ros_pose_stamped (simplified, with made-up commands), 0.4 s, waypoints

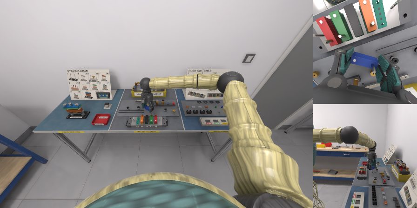R 765 -52 76, 2 0 -100, 72 70 1, 68. Head -10 42. Camera 133 -15 684, 73 -12 -67, -17 -99 0
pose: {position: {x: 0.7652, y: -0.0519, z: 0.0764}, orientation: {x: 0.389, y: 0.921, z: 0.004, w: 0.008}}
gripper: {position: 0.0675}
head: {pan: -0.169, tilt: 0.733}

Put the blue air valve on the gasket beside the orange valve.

pose: {position: {x: 0.7141, y: 0.0100, z: 0.1195}, orientation: {x: 0.641, y: 0.767, z: 0.003, w: 0.003}}
gripper: {position: 0.0617}
